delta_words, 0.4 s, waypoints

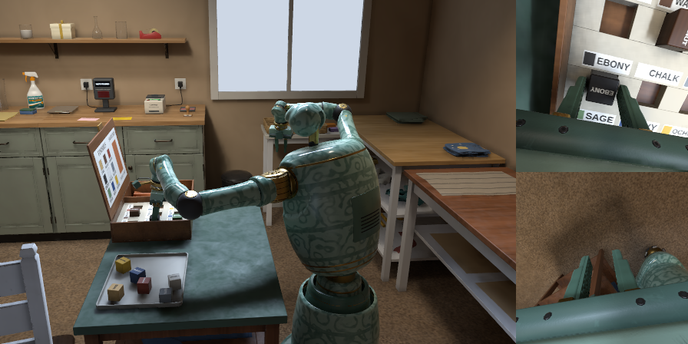R 121 664 2218, 4 99 17, 96 1 -26, 30. L -389 762 1624, -17 98 -3, -10 1 99, 44. Base. Camera 834, 0 33 94, 100 -1 0

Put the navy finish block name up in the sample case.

R right 0 L right 1 up 18 tipaway 0 B500500500
